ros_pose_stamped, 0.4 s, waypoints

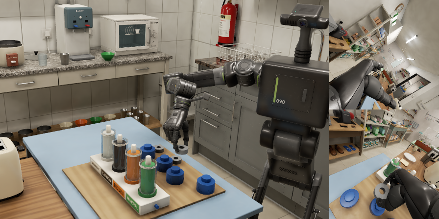R 473 -287 996, 2 24 -97, 100 -7 0, 27, tips 15 17 124, 14 74 125, 6 44 63, -10 41 57, -22 41 52. L 517 218 1237, 31 -94 16, -94 -33 -5, 96, tips 15 12 123, 21 -106 124, 4 -106 125, -13 -107 122, -28 -104 102. Base. Camera 1593 293 1610, -81 -48 -35, -52 85 4
right_pose: {position: {x: 0.4735, y: -0.2868, z: 0.9959}, orientation: {x: -0.726, y: -0.677, z: -0.089, w: 0.083}}
right_gripper: {position: 0.0275}
right_thumb: {thumb_x: 0.0151, thumb_y: 0.0167, thumb_z: 0.1243}
right_index: {index_x: 0.0139, index_y: 0.0743, index_z: 0.1252}
right_middle: {middle_x: 0.0065, middle_y: 0.0441, middle_z: 0.0634}
right_ring: {ring_x: -0.0097, ring_y: 0.0407, ring_z: 0.0571}
right_little: {little_x: -0.0216, little_y: 0.0407, little_z: 0.0517}
left_pose: {position: {x: 0.5168, y: 0.2185, z: 1.2366}, orientation: {x: 0.516, y: -0.392, z: 0.630, w: 0.428}}
left_gripper: {position: 0.0960}
left_thumb: {thumb_x: 0.0150, thumb_y: 0.0120, thumb_z: 0.1231}
left_index: {index_x: 0.0211, index_y: -0.1056, index_z: 0.1242}
left_middle: {middle_x: 0.0040, middle_y: -0.1062, middle_z: 0.1253}
left_ring: {ring_x: -0.0126, ring_y: -0.1069, ring_z: 0.1215}
left_little: {little_x: -0.0281, little_y: -0.1044, little_z: 0.1022}
base: {forward: 0.0000, left: 0.0000, turn_left: 0.000}

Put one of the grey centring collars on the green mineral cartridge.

right_pose: {position: {x: 0.5663, y: -0.3060, z: 1.0402}, orientation: {x: -0.770, y: -0.626, z: -0.094, w: 0.074}}
right_gripper: {position: 0.0127}
right_thumb: {thumb_x: 0.0163, thumb_y: 0.0437, thumb_z: 0.1183}
right_index: {index_x: 0.0179, index_y: 0.0483, index_z: 0.1183}
right_middle: {middle_x: 0.0064, middle_y: 0.0449, middle_z: 0.0627}
right_ring: {ring_x: -0.0106, ring_y: 0.0421, ring_z: 0.0558}
right_little: {little_x: -0.0217, little_y: 0.0421, little_z: 0.0505}
left_pose: {position: {x: 0.5174, y: 0.2186, z: 1.2364}, orientation: {x: 0.515, y: -0.392, z: 0.630, w: 0.428}}
base: {forward: -0.0003, left: 0.0000, turn_left: 0.000}
